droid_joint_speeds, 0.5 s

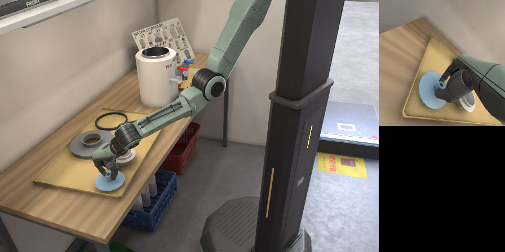R joints -80 30 52 -40 -72 73, 308 594 846, 8 -7 -99, 96 26 5, 10, tips 20 36 149, 21 77 150, 8 53 90, -13 48 80. Torso joints 771. Base. Camera -609 1018 1683, 61 -57 -55, -70 -71 -4

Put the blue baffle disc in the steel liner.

[0.00, 0.00, 0.00, 0.00, 0.00, 0.00, 1.00, 0.002, 0.026, -0.007, 0.005, -0.026, -0.007, 0.002, -0.002, -0.007, 0.000, 0.000, -0.008, 0.000, 0.000, 0.000, 0.000]
